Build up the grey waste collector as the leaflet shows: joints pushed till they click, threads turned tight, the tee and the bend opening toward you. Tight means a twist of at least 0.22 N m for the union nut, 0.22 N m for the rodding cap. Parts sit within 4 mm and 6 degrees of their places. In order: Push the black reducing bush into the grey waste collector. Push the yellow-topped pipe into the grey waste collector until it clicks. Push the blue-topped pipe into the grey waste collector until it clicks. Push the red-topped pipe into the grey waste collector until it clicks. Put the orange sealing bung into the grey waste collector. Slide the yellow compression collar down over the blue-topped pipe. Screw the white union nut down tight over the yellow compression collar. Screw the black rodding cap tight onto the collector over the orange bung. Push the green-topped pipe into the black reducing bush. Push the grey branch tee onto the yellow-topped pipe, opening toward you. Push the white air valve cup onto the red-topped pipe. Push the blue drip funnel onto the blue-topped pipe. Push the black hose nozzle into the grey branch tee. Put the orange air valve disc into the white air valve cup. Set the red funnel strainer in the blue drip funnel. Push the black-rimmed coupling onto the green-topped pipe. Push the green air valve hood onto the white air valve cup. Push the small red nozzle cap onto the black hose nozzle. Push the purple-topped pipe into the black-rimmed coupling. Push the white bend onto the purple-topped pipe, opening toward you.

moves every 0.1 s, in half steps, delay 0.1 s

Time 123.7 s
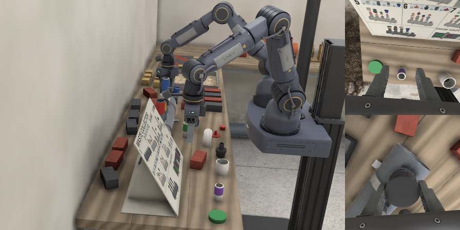C523 R500681758500600500583500556052e562576745 L522655572500600500507500600043e586559600

R502500501500606503500
R502500501500606503500
R502500501502608501500
R502500501502606501500
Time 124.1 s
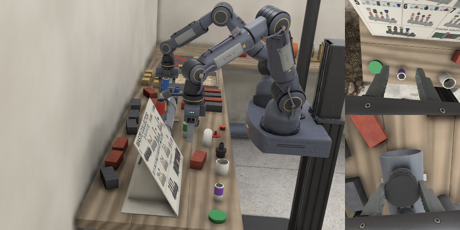C523 R500681758500600500598500482052e560576738 L522655572500600500507500600043e586559600

R503500500502606501500
R503500500502606501500
R503500500502608501500
R503498500502606501500
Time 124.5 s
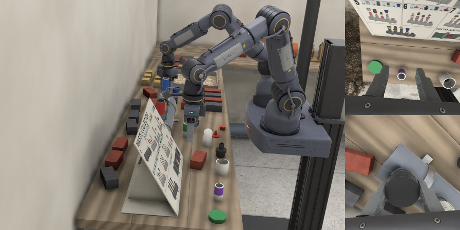C523 R500681758500600499557499418052e559578730 L522655572500600500507500600043e586559600

R503498500502602501500
R503498500502592501500
R503498500502578501500
R503498500500568500500
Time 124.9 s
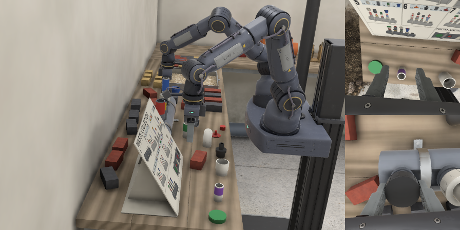C523 R500681759499600500492499400052e557581724 L522655572500600500507500600043e586559600

R503500500500550500504
R500500500500530500500
R500500500500516500500
R502500501500508500500
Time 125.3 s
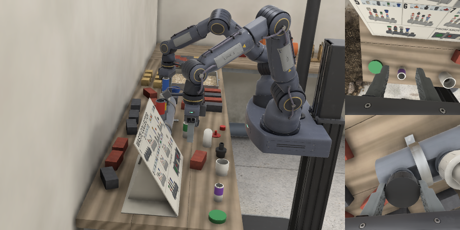C523 R500681759500600500463500407052e556582720 L522655572500600500507500600043e586559600

R502500501500504500504
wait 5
R503500500500504500513
hold
hold
hold
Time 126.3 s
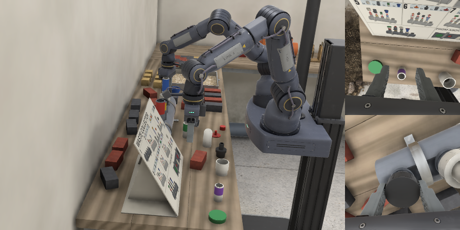C523 R500681759500600500462500407052e556582720 L522655572500600500507500600043e586559600

R502498501
hold
hold
hold
R503476500500492500500 L502502515
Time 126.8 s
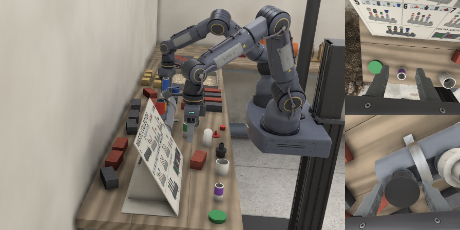C523 R500681758500600500461500408065e556582720 L522655572500600500507500600043e586559600

R504452501500484500500 L504506535
R513450503500464500500 L505512563
R521464503500444500500 L506518588
R527476503500432500500 L504522610
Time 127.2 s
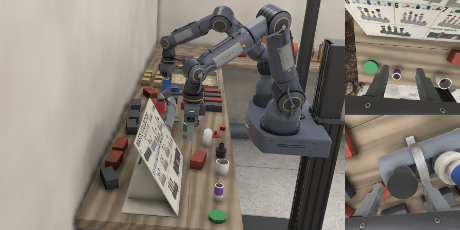C523 R501674759500600500474500404065e559578721 L523657579500600500507500600043e587558601

R529484504500430500500 L505524622
R529488504500428500500 L505528627502500501500
R530490505500426500500 L505528627
R529492504500426500500 L507528629
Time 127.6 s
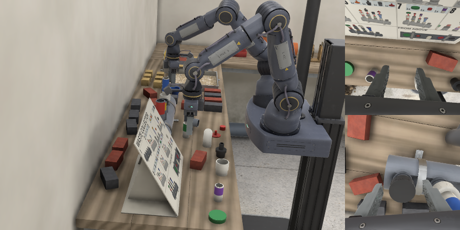C523 R507670759500600500524500403065e565571725 L523663604500600500507500600043e586557607

R527494503500428500500 L507526626
R527494503500428500500 L506526623
R527494503500426500497 L505528627
R526496504500426500500 L507528629
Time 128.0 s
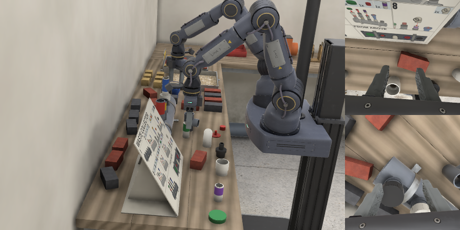C523 R512669760499600500571501430065e571566732 L524669631500600500507500600043e580557616

R524496503501428498500 L505528624
R526496501501428498500 L505526624
R526496501498428499500 L506528623
R526496501498426499500 L505530624
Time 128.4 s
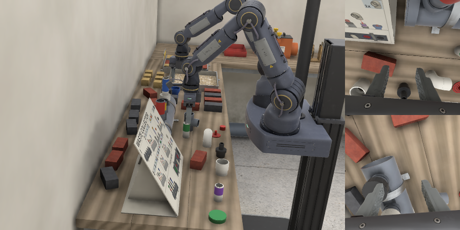C523 R517668760500600500597501477062e576562738 L525675658500600500507500600043e572560631

R527498503500426500500 L505532624
R526498501500428500500 L505534622
R526498501500426500500 L508540619
R527498500500426500500 L505546597
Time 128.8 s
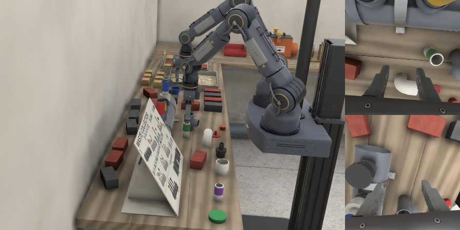C523 R523668761500600500595500530062e582560744 L525682684500600500507500600043e566566649

R528498501500426500500 L503546569
R528500501500428500500 L502528534
R531502501500426500500
R533506499501428498500
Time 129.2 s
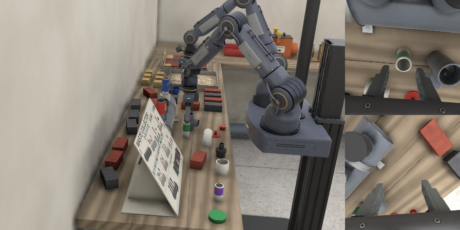C523 R528668762500600499565501576062e587558750 L526691700500600500507500600043e563575662

R533510499501428498500
R526518501500436500500
R517522502500448500500
R511516499500468500500
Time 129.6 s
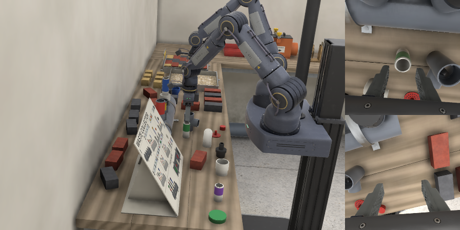C523 R534671762500600500520500598062e590558755 L526691700500600500507500600043e563574662

hold
hold
hold
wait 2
R501496496 L501500496
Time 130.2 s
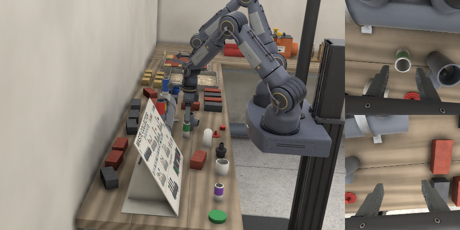C523 R535673762500600500507500600062e590558756 L526691700500600500507500600043e563574662

R502496494
hold
L501498498
hold
L501502498
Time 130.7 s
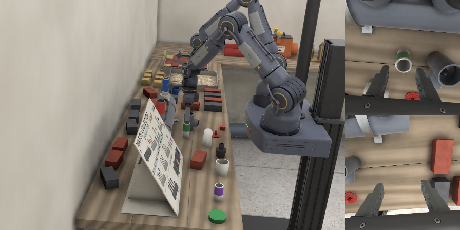C523 R535673762500600500507500600062e590558756 L526691700500600500507500600043e563574661

L502518501
L500538503
L500552500
L501554498
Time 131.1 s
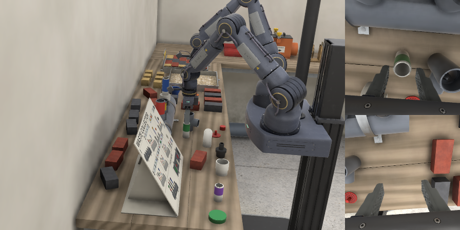C523 R535673762500600500507500600062e590558756 L525697701500600500507500600043e561577663

L501550498
L501540498
L501524498
L501506498
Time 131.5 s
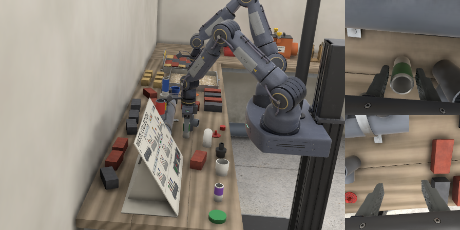C523 R535673762500600500507500600062e590558756 L525707701500600500507500600043e558584667

hold
L501498498500500500460
L501498498500500500460
L501498498500500500460
hold
L501498498500500500464
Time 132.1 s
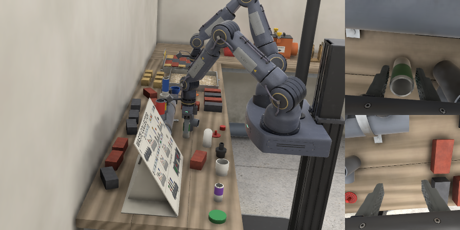C523 R535673762500600500507500600062e590558756 L525707701500600500507500600036e557584667

hold
hold
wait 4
L503468497
L501436498
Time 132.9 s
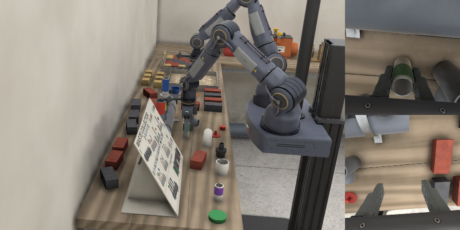C523 R535673762500600500507500600062e590558756 L525707701500600500507500600031e557584667

L498402499
L494386500
L483374507
L472376513
